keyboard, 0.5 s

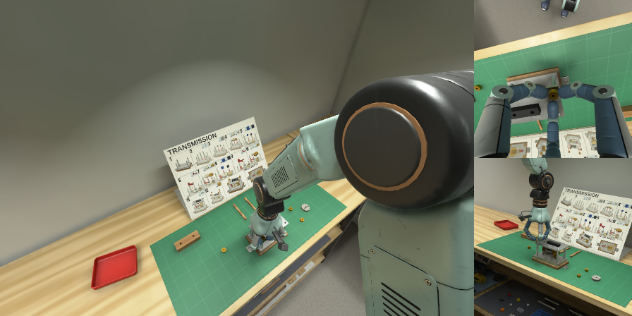R 85 635 327, 0 100 0, -99 0 12, 19, tips 0 -17 132, 15 9 132, -15 9 133. Base. Camera 725, 0 66 75, 100 0 0

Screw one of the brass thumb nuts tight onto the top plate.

> q64
